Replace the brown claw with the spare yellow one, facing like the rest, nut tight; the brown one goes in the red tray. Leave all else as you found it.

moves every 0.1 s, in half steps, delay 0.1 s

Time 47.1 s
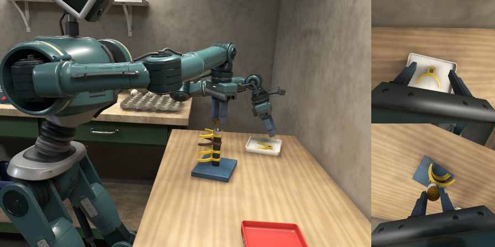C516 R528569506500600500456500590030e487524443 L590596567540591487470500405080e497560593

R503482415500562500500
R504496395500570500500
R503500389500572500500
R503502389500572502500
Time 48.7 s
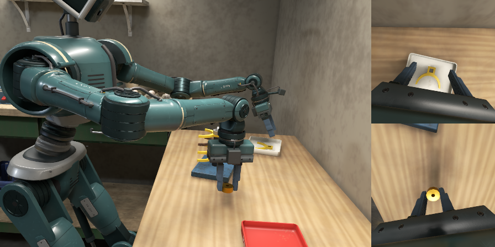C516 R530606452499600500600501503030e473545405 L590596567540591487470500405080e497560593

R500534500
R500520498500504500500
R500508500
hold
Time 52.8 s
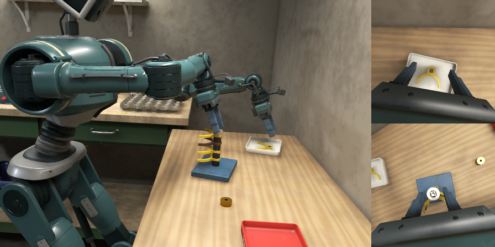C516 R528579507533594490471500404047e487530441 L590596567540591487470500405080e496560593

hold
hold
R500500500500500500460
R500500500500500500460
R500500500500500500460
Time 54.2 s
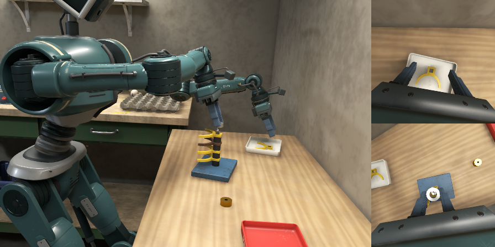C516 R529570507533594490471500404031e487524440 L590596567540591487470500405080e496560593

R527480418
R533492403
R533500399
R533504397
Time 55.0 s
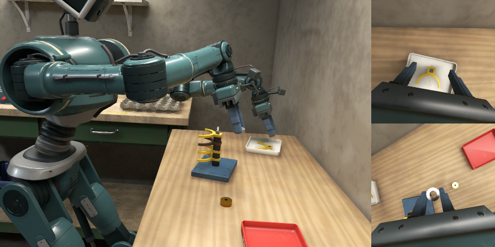C516 R541571470533594490471500404031e479529414 L590596567540591487470500405080e496560593

R509598477
R503606492
R500604498
R500602500
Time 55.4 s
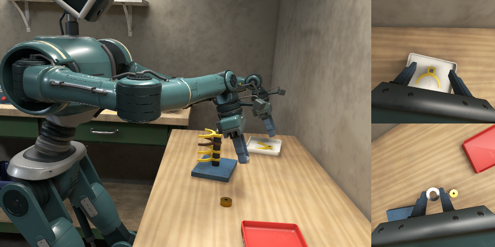C516 R543592465533594490471500404031e478539412 L590596567540591487470500405080e496560593

R500586500
R500566500
R500544500
R500532500
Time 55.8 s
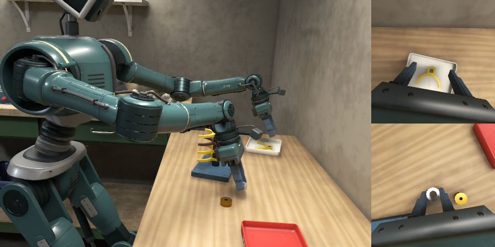C516 R543608465533594490471500404031e477547413 L590596567540591487470500405080e496560593

R500520500
hold
hold
hold
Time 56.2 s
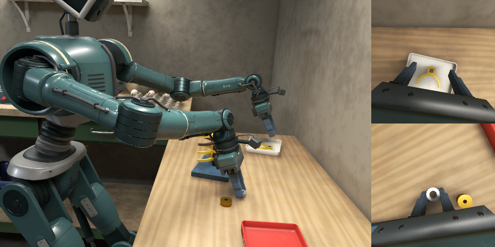C516 R543612465533594490471500404031e477548413 L590596567540591487470500405080e497560593

R500500500500500500517
hold
hold
hold
hold
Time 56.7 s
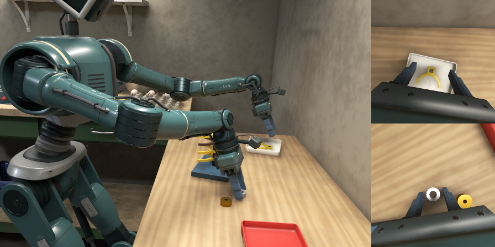C516 R543612465533594490471500404048e477548413 L590596567540591487470500405080e497560593

hold
R500490500
R500470500
R500442500e503464494
R500416500
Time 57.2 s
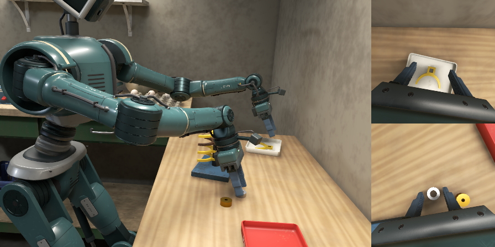C516 R543606465533594490471500404048e478545413 L590596567540591487470500405080e497560593

R500398502
R497392506
R494394517
R489402536
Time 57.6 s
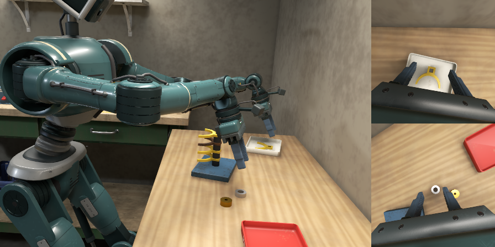C516 R542584467533594490471500404048e478534412 L590596567540591487470500405080e497560593

R482418561
R475442582
R469466597
R467484603
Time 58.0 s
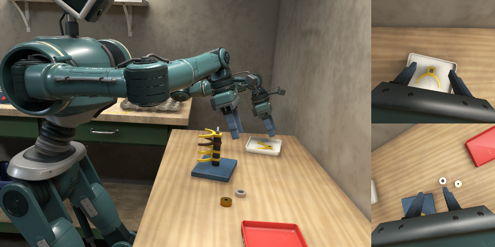C516 R537571482533594490471500404048e483527422 L590596567540591487470500405080e497560593

R467496603
R469500597
R473502584
R480500561
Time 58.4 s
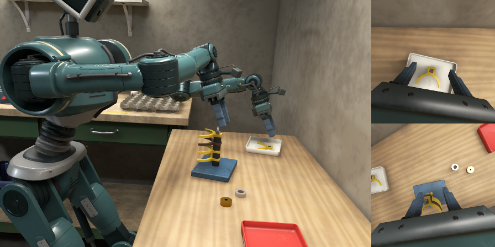C516 R531570502533594490471500404048e487526437 L590596567540591487470500405080e497560593

R489502538
R494500517
hold
R500500500
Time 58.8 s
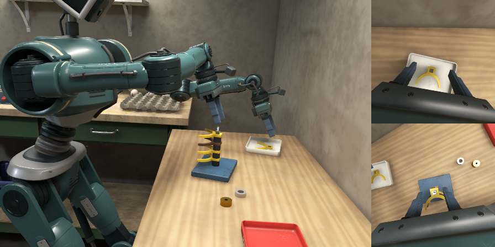C516 R529570507533594490471500404048e487526441 L590596567540591487470500405080e497560593

hold
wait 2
R500514500500500500494
R500530500
R500542500
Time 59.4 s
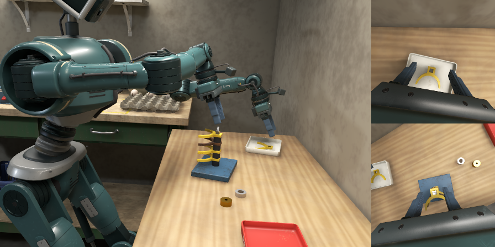C516 R529572507533594490471500404042e487527441 L590596567540591487470500405080e497560593

R500542500500502500500
R500538500
R500528500
R500514500
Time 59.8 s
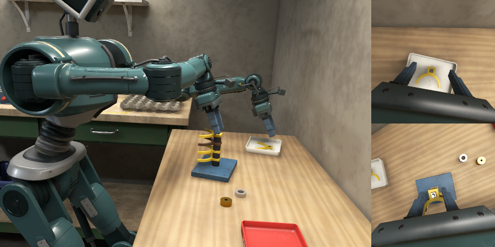C516 R529580507533594489470500405042e488531441 L590596567540591487470500405080e497560593

hold
hold
R500500500500500500460
R500500500500500500460
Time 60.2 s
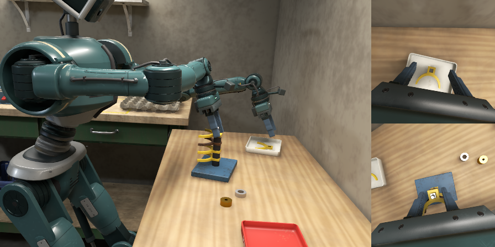C516 R529582507533594489470500405036e488531441 L590596567540591487470500405080e497560593

R500500500500500500464
hold
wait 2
R500498500
R500484500500500502500
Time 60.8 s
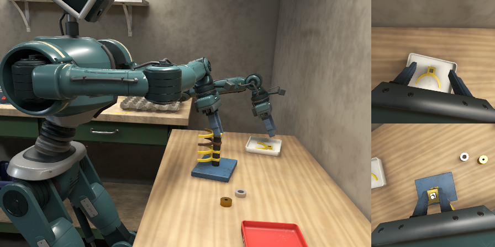C516 R529581507533594489470500405025e488531441 L590596567540591487470500405080e497560593

R500466500503500504500
R500444498
R495434493
R480442468
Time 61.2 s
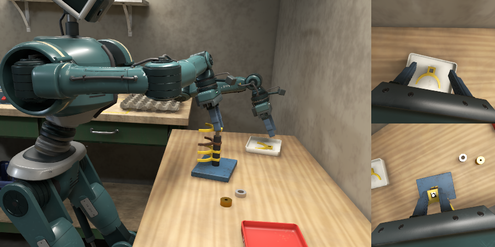C516 R529573507532594491470500405025e487527441 L590596567540591487470500405080e497560593

R464460442
R453482418
R445498408
R443520407
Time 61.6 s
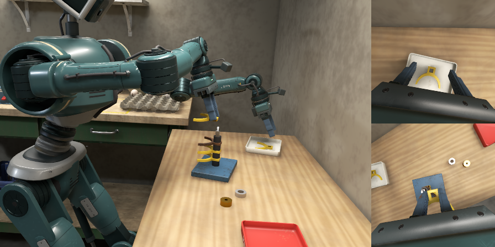C516 R521566494532594491470501405025e483525424 L590596567540591487470500405080e497560593

R446540414
R461568435
R474592457498500502500
R487608480
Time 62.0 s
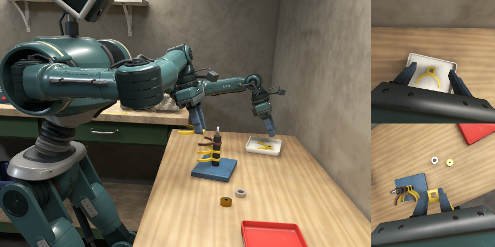C516 R512576478532594491470501405025e477532410 L590596567540591487470500405080e497560593

R495610493e495548495
R500610498
R502602500
R500582500
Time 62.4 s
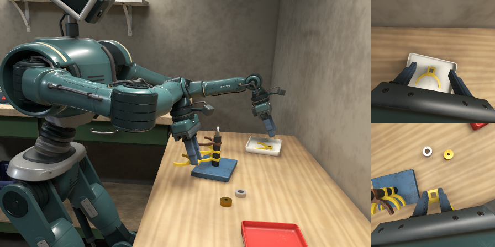C516 R511599477531594490470500405025e476543409 L590596567540591487470500405080e497561593

R498560500
R500540500
R500530500
R500516500
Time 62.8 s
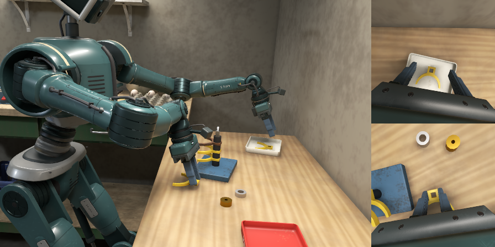C516 R511611477532594490470500405025e475549409 L590596567540591487470500405080e497561593

hold
hold
R498504500500500502522
hold
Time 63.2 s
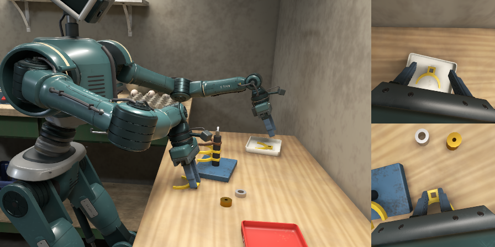C516 R511612477532594490470500405025e475549410 L590596567540591487470500405080e497561593

hold
hold
hold
hold
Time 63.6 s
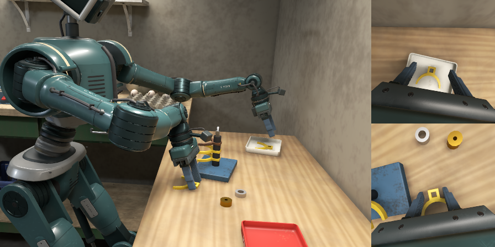C516 R511612477532594490470500405047e475549410 L590596567540591487470500405080e497561593

R500498498
R502480498
R502454500
R500424502
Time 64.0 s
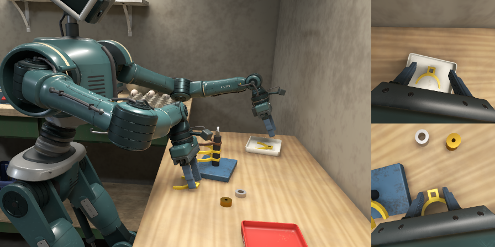C516 R511608476531594490470500405047e475547409 L590596567540591487470500405080e497561593

R500402502e506446499
R503390504e506440501
R506388511e509440509
R516394530500500498500e518442532
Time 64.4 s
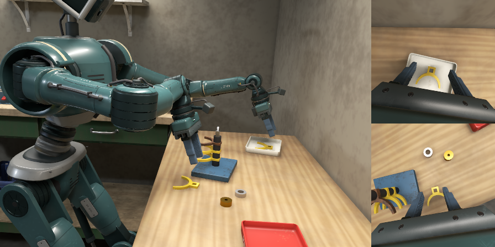C516 R511586477532594490470500405047e477535409 L590595567540591487470500405080e496560593

R529408551
R542434573
R550460588500498500500
R555482594
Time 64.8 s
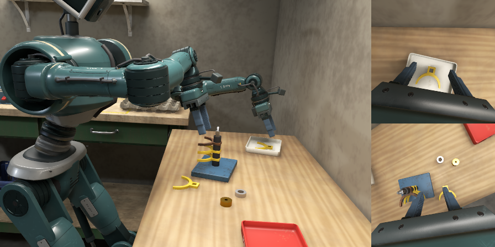C516 R519571491532594490470500404047e483527424 L590596567540591487470500405080e496560593

R552494588
R542500569
R528502547499500496500
R517502524
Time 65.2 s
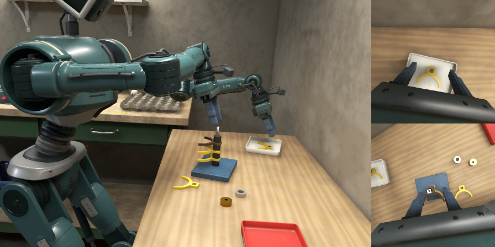C516 R527571506532594490471499404047e487526440 L590596567540591487470500405080e497560593

hold
hold
hold
R500500500
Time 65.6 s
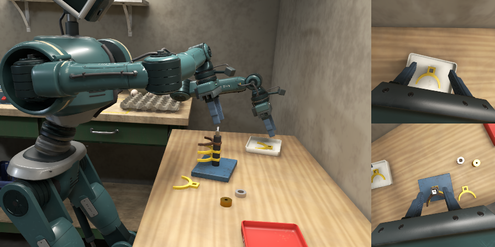C516 R528571507533594490471500404047e487526442 L590596567540591487470500405080e497560593

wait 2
R500518500500500500493
R500536500
R500554498
R500558498
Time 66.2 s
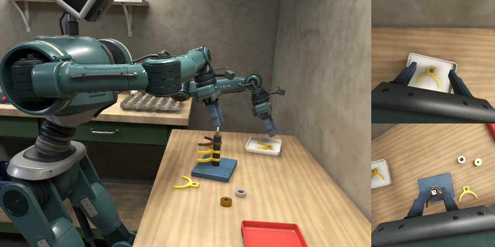C516 R528576508533594490471500404040e487529441 L590596567540591487470500405080e497560593

R500550500
R500534500
R500518500
hold
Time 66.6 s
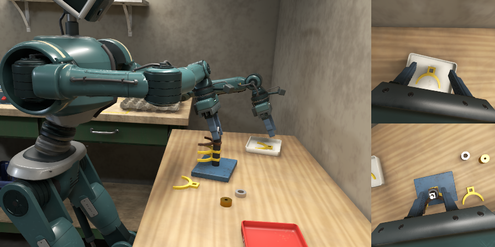C516 R528585507533594490471500404040e488533441 L590596567540591487470500405080e496560593

hold
hold
R500500500500500500460
hold
hold
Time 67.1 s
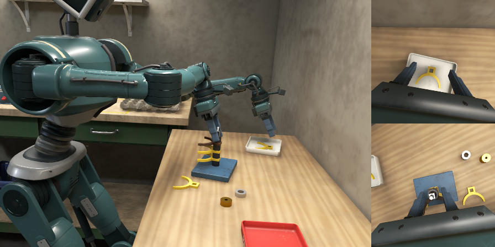C516 R528585507533594490471500404031e488533441 L590596567540591487470500405080e496560593

hold
hold
hold
R500492500
R500476500
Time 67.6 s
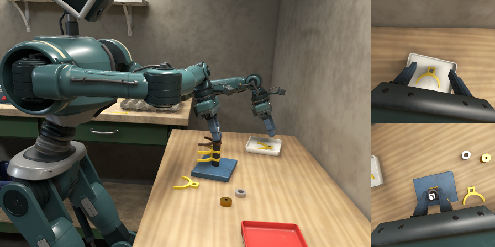C516 R528585507533594490471500404024e487533441 L590596567540591487470500405080e496560593

R500454500
R500438500
R499428496
R500426488
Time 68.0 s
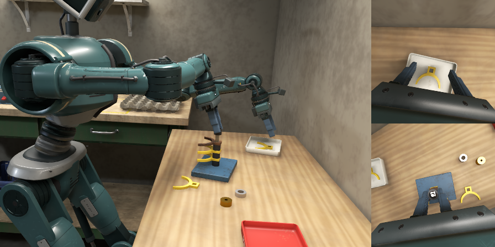C516 R528575507533594490471500404024e487527441 L590596567540591487470500405080e496560593

R503442463
R507468430
R507488402
R508498392
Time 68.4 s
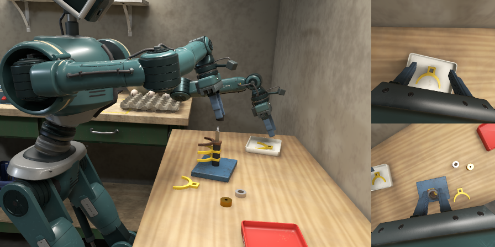C516 R529565497534594490471500404024e485523430 L590596567540591487470500405080e496560593

R508514394500500502500
R509534402
R508560420
R505584445
